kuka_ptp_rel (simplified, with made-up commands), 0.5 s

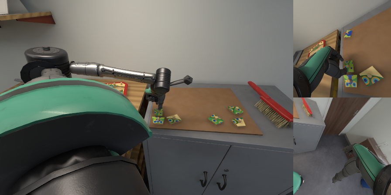R joints 109 96 -60 138 -82 94 -138, 320 -301 1204, -1 0 -100, 100 0 -1, 96, tips 15 -12 123, 21 106 124, 4 106 125, -13 107 122, -28 104 102. L joints 67 103 -76 134 49 -89 110, 334 460 964, 0 1 -100, -31 -95 -1, 15, tips 15 -26 124, 15 -68 125, 6 -43 74, -10 -40 66, -21 -39 60. Torso joints 289. Base. Head 60 35. Camera 79 76 1359, 36 71 -60, 86 -50 -7

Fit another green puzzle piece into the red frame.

R: PTP_REL {A1 -0.06, A2 -0.04, A3 -0.07, A4 -0.09, A5 -0.08, A6 -0.05, A7 -0.05}
L: PTP_REL {A1 -0.84, A2 -0.61, A3 -0.81, A4 -0.42, A5 -1.13, A6 0.73, A7 0.92}
L: GRIP(15.0)
